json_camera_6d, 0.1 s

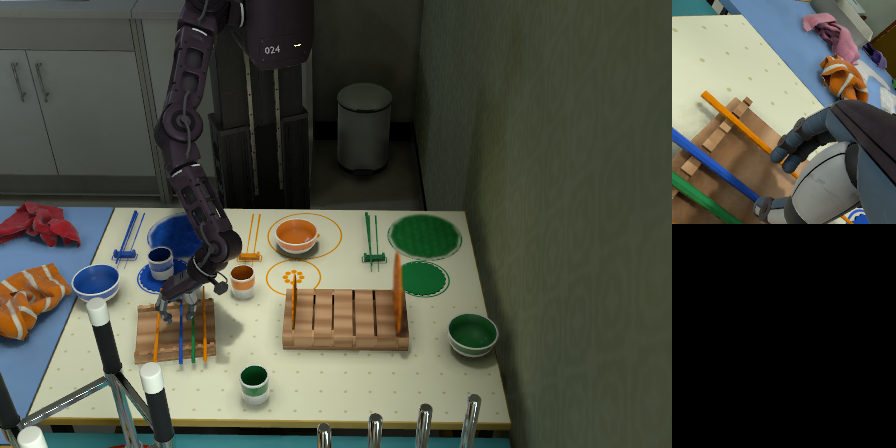R -337 198 1573, -7 80 59, -98 4 -18, 28, tips 12 19 105, 20 59 105, 5 60 106, -8 34 55, -18 33 50. Base. Camera 1177, 1 -79 -61
{"arm": {"position": [-0.337, 0.198, 1.573], "rotation": [0.167, 0.597, -0.785, -0.983, 0.042, -0.178], "gripper": 0.028, "thumb": [0.012, 0.019, 0.105], "index": [0.020, 0.059, 0.105], "middle": [0.005, 0.060, 0.106], "ring": [-0.008, 0.034, 0.055], "little": [-0.018, 0.033, 0.050]}, "base": [0.000, 0.000, 0.000]}

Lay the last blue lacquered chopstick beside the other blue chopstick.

{"arm": {"position": [-0.336, 0.198, 1.573], "rotation": [0.168, 0.596, -0.785, -0.983, 0.042, -0.178], "gripper": 0.025, "thumb": [0.012, 0.022, 0.105], "index": [0.020, 0.057, 0.105], "middle": [0.005, 0.057, 0.105], "ring": [-0.008, 0.034, 0.055], "little": [-0.017, 0.033, 0.050]}, "base": [0.000, 0.000, 0.000]}
